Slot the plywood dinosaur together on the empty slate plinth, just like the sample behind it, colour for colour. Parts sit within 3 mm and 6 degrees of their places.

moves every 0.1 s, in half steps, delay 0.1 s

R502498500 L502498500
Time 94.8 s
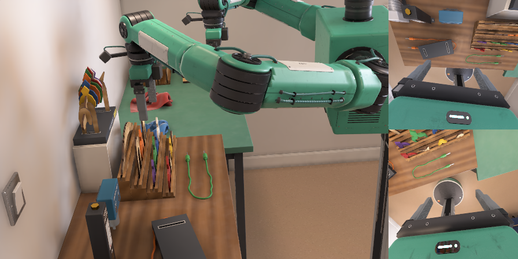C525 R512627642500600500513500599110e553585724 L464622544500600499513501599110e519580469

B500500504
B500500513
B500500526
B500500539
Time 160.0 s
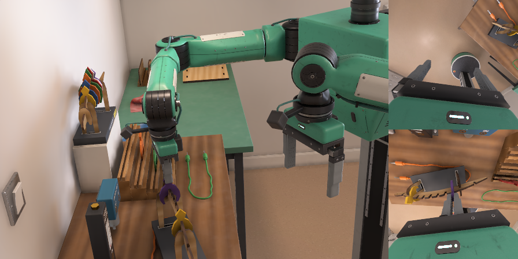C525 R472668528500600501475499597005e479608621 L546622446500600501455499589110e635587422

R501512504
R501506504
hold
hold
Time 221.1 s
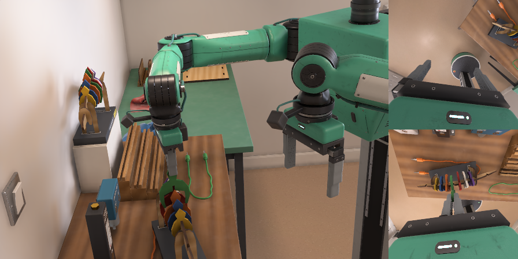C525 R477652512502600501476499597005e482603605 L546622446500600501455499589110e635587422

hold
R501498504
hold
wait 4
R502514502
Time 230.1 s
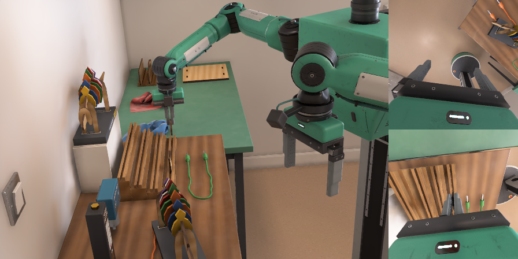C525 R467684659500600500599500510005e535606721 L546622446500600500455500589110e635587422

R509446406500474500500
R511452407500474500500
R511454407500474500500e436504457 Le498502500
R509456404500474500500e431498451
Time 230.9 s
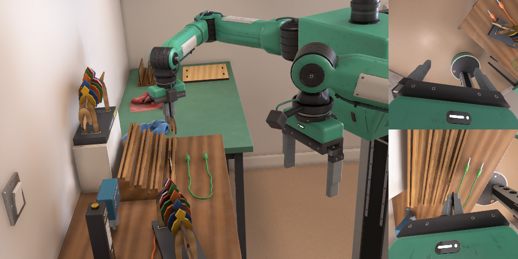C525 R470664617500600501587499549005e509609703 L546622446500600500455500589110e635587422

R510466400498472500500
R510466400500472500500e437490415
R510468398500472500500e439486411
R510472400500472500500e448486407
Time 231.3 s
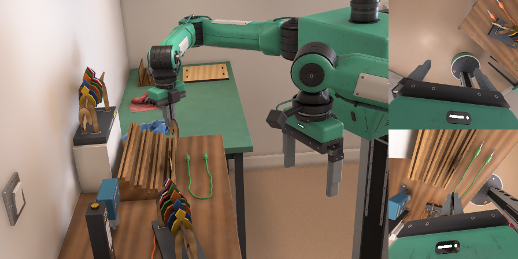C525 R472657594500600501575499567005e495608686 L546622446500600500455500589110e635587422

R510472400500472500500
R510474400498472500500
R510476398498472502500
R510478400500472502500
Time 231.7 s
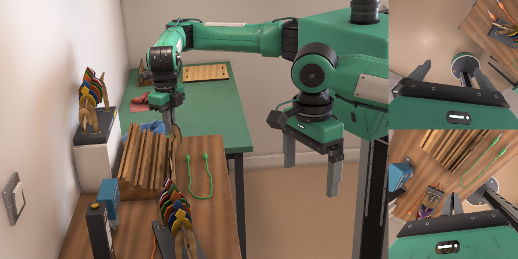C525 R473652571501600501558499581005e485605665 L546622446500600500455500589110e635587422

R510478400500472500500
R508480396498472500500
R508484396498470502500e489488393
R510486398500470502500e496484398
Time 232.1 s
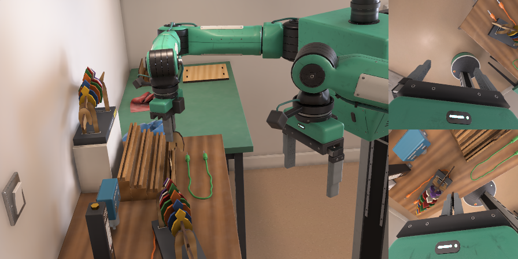C525 R475648547501600501539499592005e479603642 L546622446500600500455500589110e635587422

R510488400500472500500 Le496496501
R510490398498472500500
R508494396498472502500
R508502398498472502500
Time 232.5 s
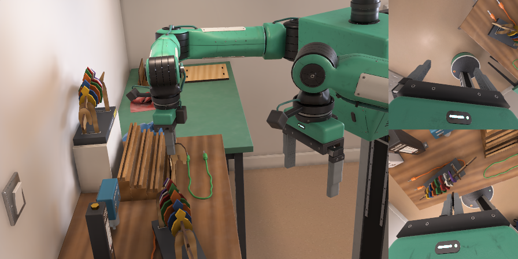C525 R477645524501600501517499598005e479600619 L546622446500600500455500589110e635586422

R508504398498470502500
R508512400498470502500
R507522402500472502500
R507534406500474500500
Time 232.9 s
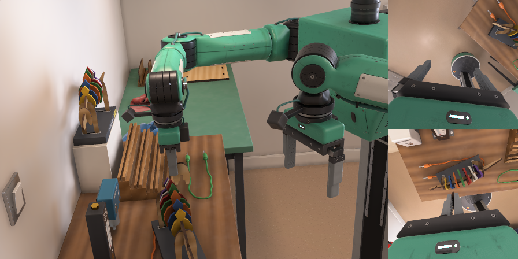C525 R478648501501600501494499600005e485600596 L546622446500600500455500589110e635586422

R506548414498476500500
R504566434498480502500
R503576456498486502500
R501570478
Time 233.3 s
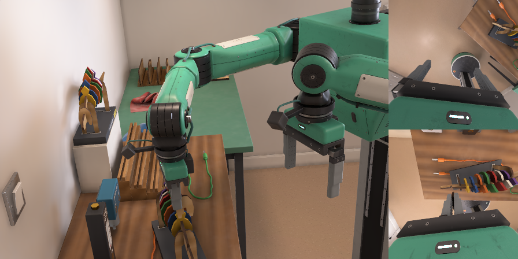C525 R480660483501600501478499597005e494605576 L546622445500600501455499589110e635586422

R499554496498498502500
R499534504
R501522504500500500500
R502514502
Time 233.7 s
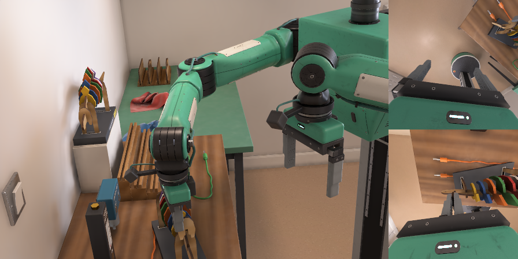C525 R479671481500600500476500597005e497612573 L546622446500600500455500589110e635586422

R502508502
R501502504
hold
hold
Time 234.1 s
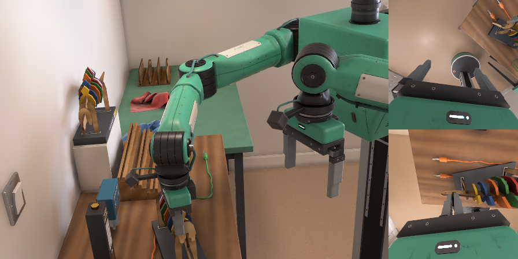C525 R480673480501600500476500597005e497613572 L546622445500600501455499589110e635586422

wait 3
R501498504
R501498506
hold
hold
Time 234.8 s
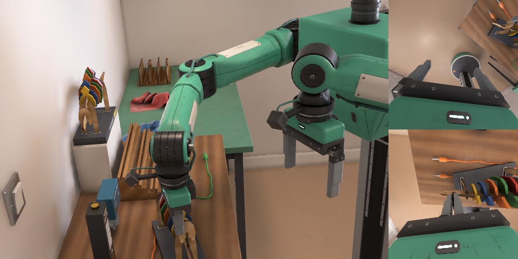C525 R479673481501600500476500597005e497613572 L546622446500600501455499589110e635586422

hold
hold
hold
R501498504
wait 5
R501516504
R501532504
R501532504500498500500
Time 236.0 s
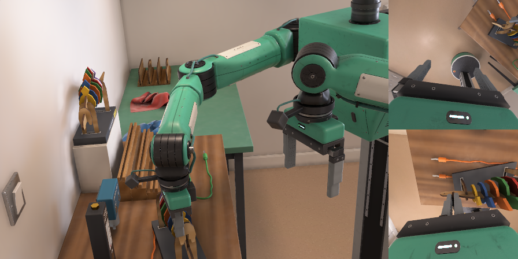C525 R480676481501600501476500597005e497614573 L546622446500600501455499589110e635586422

R499526504
R501524504
R502524502
R502522502
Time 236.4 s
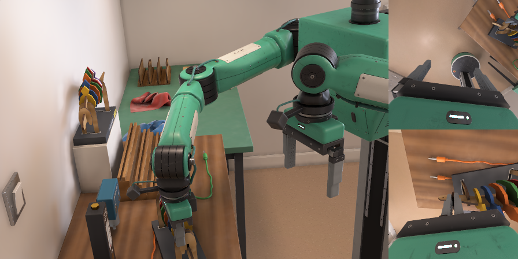C525 R479683481501600501475499597005e498617572 L546622446500600501455499589110e635586422

R501522504
R501518504
R502514502
hold
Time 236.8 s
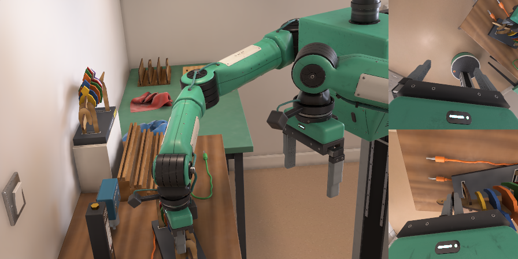C525 R479688481501600501475499597005e498620572 L546622446500600501455499589110e635586422

hold
hold
hold
R499500504498500500510
R501498504498500500508
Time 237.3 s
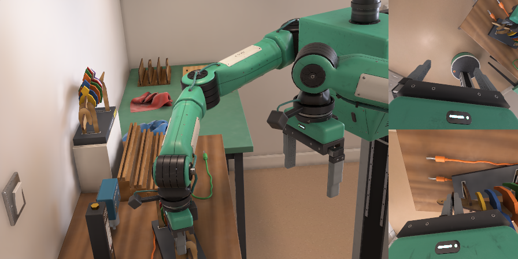C525 R480688481501600501475499597005e499621571 L546622446500600501455499589110e635586422

hold
R502494502
hold
hold
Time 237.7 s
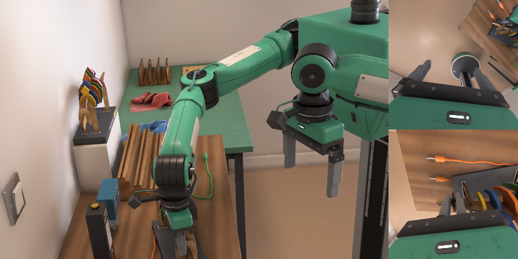C525 R479688481501600500475500597013e498621572 L546622446500600501455500589110e635586422

hold
hold
hold
hold
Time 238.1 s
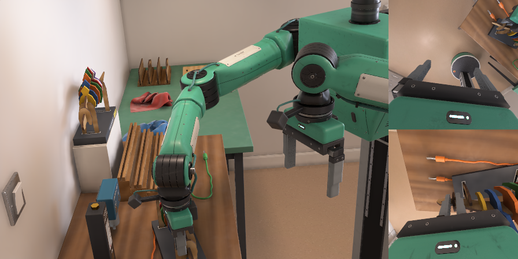C525 R479688481501600500475500597013e498621572 L546622446500600501455499589110e635586422

R501482504
R501460504
R501434506500502502500
R502416512502504500515
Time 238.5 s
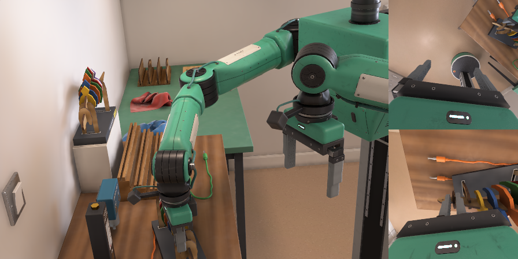C525 R479684481501600500475500597013e498618573 L546622446500600501455499589110e635586422

R500408528500510500500
R496410548500516500500
R494424574500524498500
R492440590500532498500
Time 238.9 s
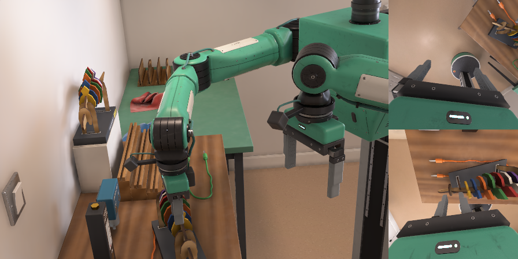C525 R479665487500600500482500598028e492608579 L546622445500600501455499589110e635586422

R491458596500536500500
R493472598500536500500
R494484600500536498500
R492492602500536498500
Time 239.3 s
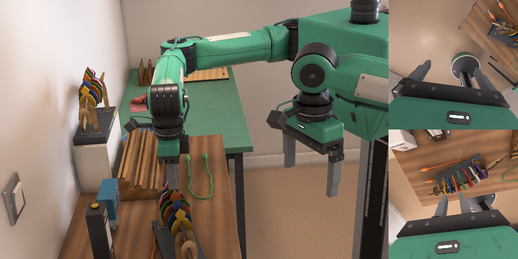C525 R477654507500600500508500600028e483603600 L546622446500600501455499589110e635586422

R492498602500538498500
R492502600500538498500
R492508600502536498500
R492512600502536498500
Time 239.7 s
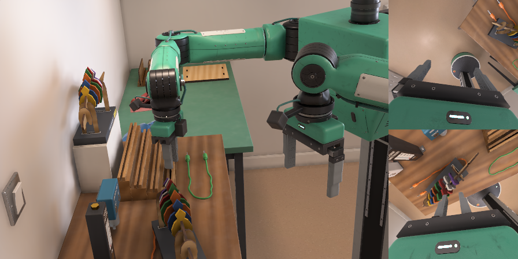C525 R475653528500600499536501593028e479604622 L546622446500600501455499589110e635586422

R492514600500536500500
R490516600500536500500
R490518600500536500500
R493520598500536498500
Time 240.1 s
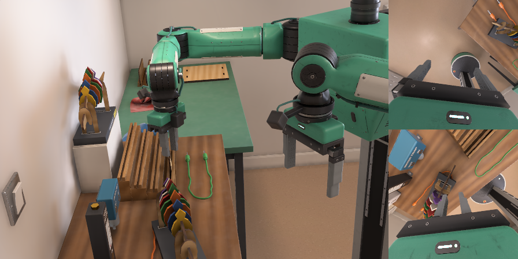C525 R473657550500600500560500580028e479606643 L546622446500600501455499589110e635587422

R493524598500536498500
R493528598500536500500
R493530598502536500500
R493534598502536500500
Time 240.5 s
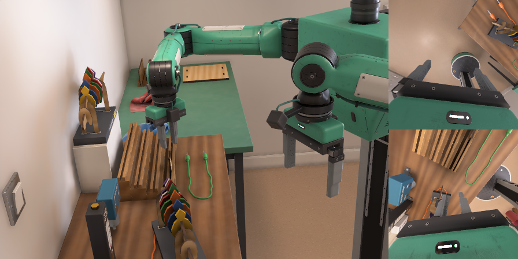C525 R471662572500600500580500560028e484609664 L546622446500600501455499589110e635587422

R491536596500536500500
R491540596500536500500
R493544596500534500500e547504576
R493550594500534500500
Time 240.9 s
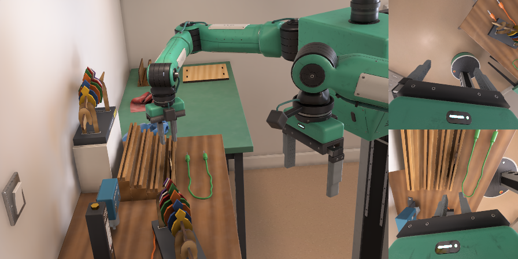C525 R469671593500600500594500535028e493612683 L546622446500600501455499589110e635587422

R492554588500534500500
R493562584500532498500
R495570570500526500500
R495576554500520500500
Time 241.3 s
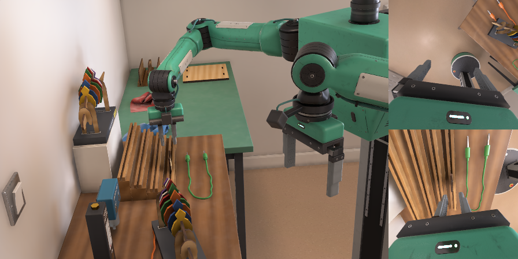C525 R467683613501600500599499510028e504614697 L546622446500600500455500589110e635587422

R499566530
R502552511500504500500
R502536500
R502522498
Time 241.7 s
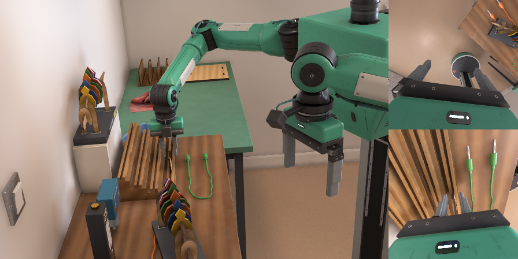C525 R467698621501600500600499501028e507617700 L546622446500600500455500589110e635587422

R502512500
R502508500
hold
hold
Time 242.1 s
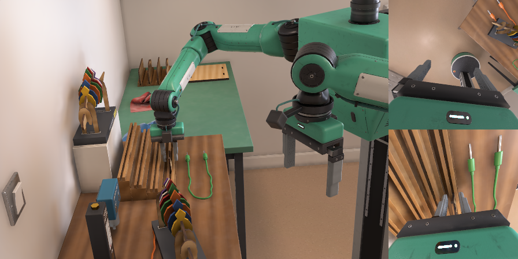C525 R467702621501600500600499500028e507618700 L546622446500600500455500589110e635587422

hold
hold
hold
R502498498
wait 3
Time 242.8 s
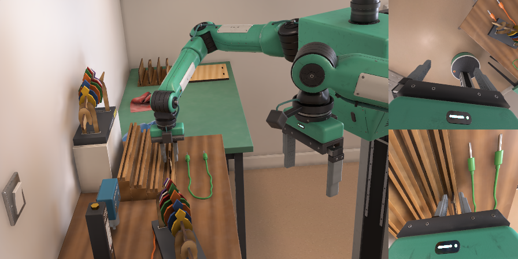C525 R467702621501600500600499500028e506618699 L546622446500600500455500589110e635587422

R500500500
R500504500500500502472
hold
hold
hold
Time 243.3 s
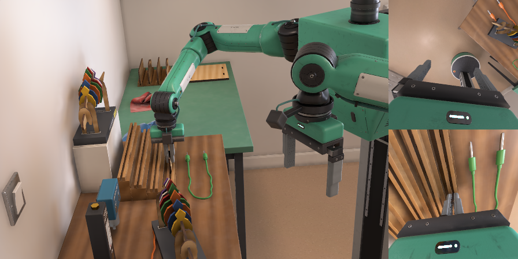C525 R467703620500600500600500500005e506618699 L546622446500600500455500589110e635587422

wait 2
R502480500
R502458498500498500500
R502434488500490500500e494478497
R500418476500482500500
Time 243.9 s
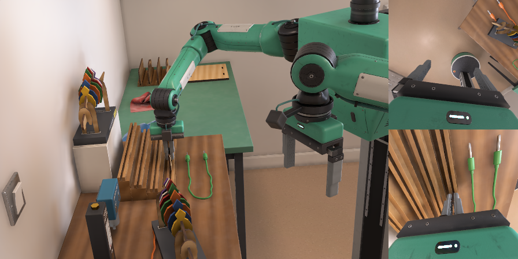C525 R467699620500600500600500501005e507617700 L546622446500600500455500589110e635587422

R500420462502474500500
R502434452502468498500
R500446447500464498500
R498454449500464500500
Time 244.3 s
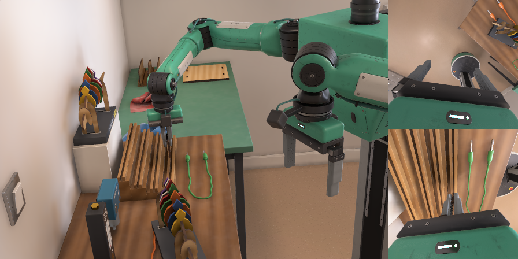C525 R466683612500600501598500520005e503613696 L546622446500600500455500589110e635587422

R500458449500464500500
R502462450500464500500
R500464449500464500500
R500468449500464500500
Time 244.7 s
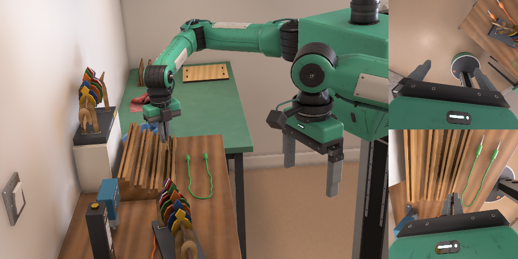C525 R466673601501600501589499547005e496612688 L546622446500600500455500589110e635587422

R500472449498464500500
R500472449498464500500
R500474449500464500500
R500476449500466502500
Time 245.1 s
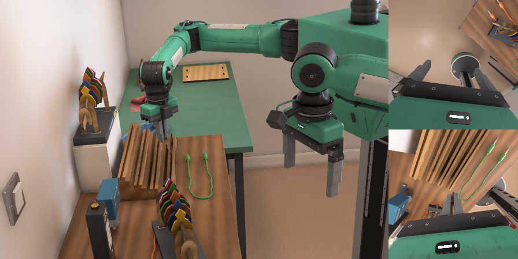C525 R465667589501600500572499569005e490611678 L546622446500600500455500589110e635587422

R500478449500466502500
R500480449500464500500e478490448
R500482451500464500500e480486450
R500486451500464500500
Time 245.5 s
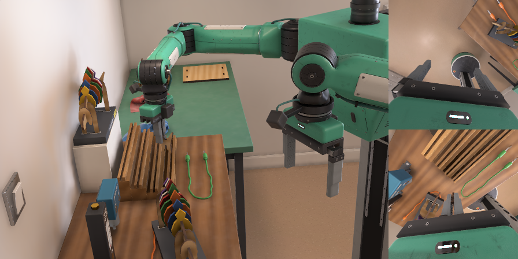C525 R465662577501600501550499586005e485609668 L546622446500600500455500589110e635586422

R500488449500464500500
R500488449500464500500
R500492451498464500500
R500494451498466500500
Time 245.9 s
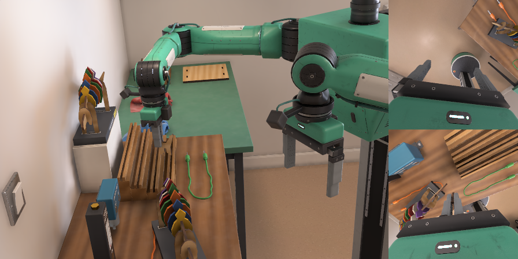C525 R464660566501600501524499597005e482607656 L546622446500600500455500589110e635587422

R500500451500466500500
R500504449500464502500
R500512451500464502500
R501520456498468500500
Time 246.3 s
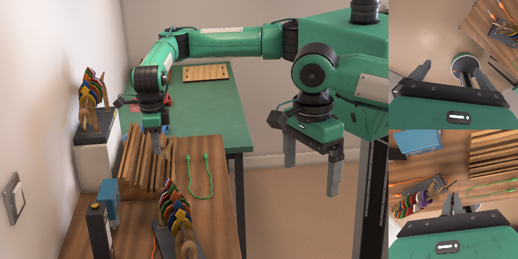C525 R464660554501600501497499600005e479607645 L546622446500600500455500589110e635587422

R501528466498476500500
R499532478500482500500
R500528490500490500500
R500522498
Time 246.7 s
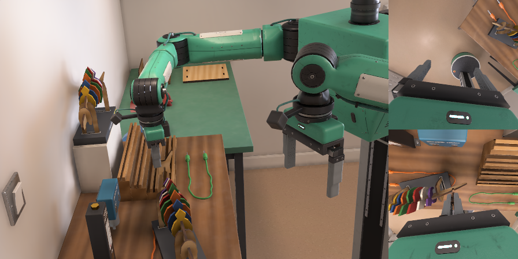C525 R463666546501600501477499597005e478610637 L546622446500600500455500589110e635587422

R502514500
R502508502500498500500
R502502502
hold
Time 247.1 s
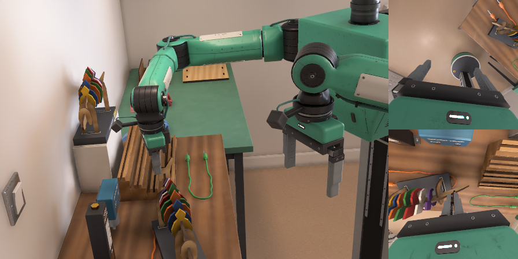C525 R463670545501600501475499597005e479612636 L546622446500600500455500589110e635587422

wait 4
R501498504
hold
hold
hold
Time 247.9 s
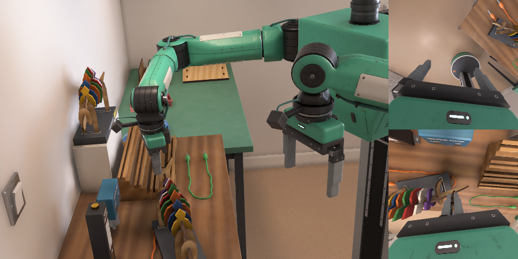C525 R463670545501600501475499597005e479612637 L546622446500600501455500589110e635587422

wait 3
R498516502
R493530503
R495532503
R500528502498502502500
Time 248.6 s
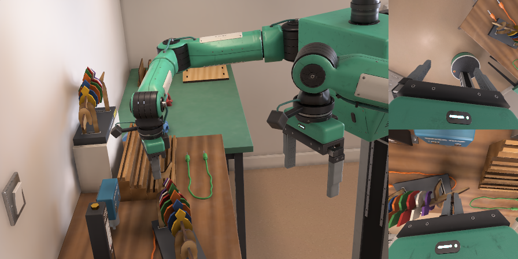C525 R462675545501600501475499597005e479614636 L546622446500600501455500589110e635587422

R502526502
R502524502500500500500
R502524502
R502522502
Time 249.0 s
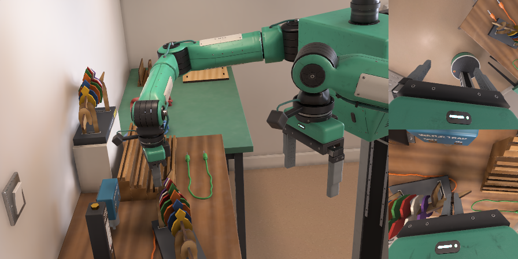C525 R462681545501600501476500597005e479617636 L546622446500600500455500589110e635587422

R502518502
R502514502
hold
hold
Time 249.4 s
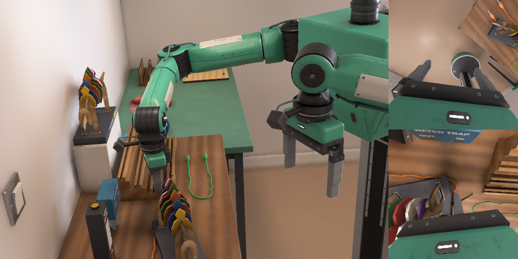C525 R463685545501600501476500597005e479619636 L546622446500600501455500589110e635587422

hold
hold
R502500502500500500510
R502500502500500500508
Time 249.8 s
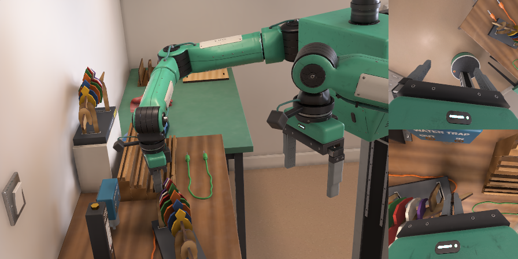C525 R463684545501600501476500597007e479619636 L546622446500600501455499589110e635587422

hold
hold
R502496502
hold
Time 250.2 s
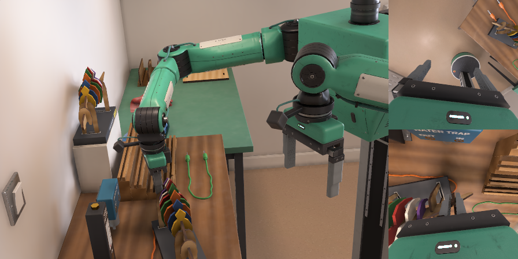C525 R463685545501600501476500597013e479619636 L546622446500600501455500589110e635587422

hold
hold
R500484502
R500464502
R502440502
